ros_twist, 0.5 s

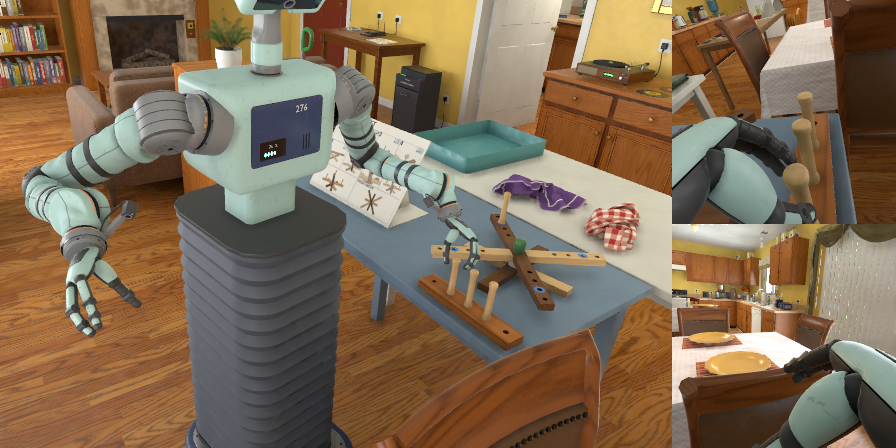R 271 -472 1112, 72 23 -66, 52 -81 28, 81, tips 13 -10 103, 18 89 104, 3 90 105. L 326 338 911, 19 -49 -85, -93 -36 0, 35, tips 12 -16 104, 20 -63 105, 6 -63 105. Base. Camera 932 -690 1606, -63 62 -47, 68 73 5

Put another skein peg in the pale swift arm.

right_twist: {linear: {x: 0.000, y: 0.000, z: 0.000}, angular: {x: 0.00, y: 0.00, z: 0.00}}
right_gripper: {position: 0.081}
right_thumb: {thumb_x: 0.000, thumb_y: 0.000, thumb_z: 0.000}
right_index: {index_x: 0.000, index_y: 0.000, index_z: 0.000}
right_middle: {middle_x: 0.000, middle_y: 0.000, middle_z: 0.000}
left_twist: {linear: {x: 0.000, y: -0.003, z: -0.015}, angular: {x: 0.00, y: 0.00, z: 0.00}}
left_gripper: {position: 0.035}
left_thumb: {thumb_x: 0.000, thumb_y: 0.000, thumb_z: 0.000}
left_index: {index_x: 0.000, index_y: 0.000, index_z: 0.000}
left_middle: {middle_x: 0.000, middle_y: 0.000, middle_z: 0.000}
cmd_vel: {linear: {x: 0.000, y: 0.000}, angular: {z: 0.000}}
